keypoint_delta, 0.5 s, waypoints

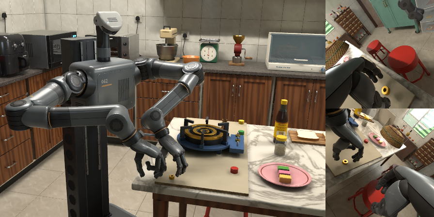R -34 558 1060, 0 100 0, 100 0 8, 30, tips 17 23 123, 26 70 125, 6 70 124, -13 40 66. L 48 631 1225, 0 100 0, -84 0 54, 48, tips 17 -14 124, 26 -79 124, 6 -79 124, -13 -40 67. Base. Camera 681, 1 29 96, 100 -2 0

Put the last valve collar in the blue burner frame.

R500500500495500501504500502t500500500i500500500m500500500r500500500 L500509500506499496496499503t500495500i500505500m500505500r500500500 B500500500
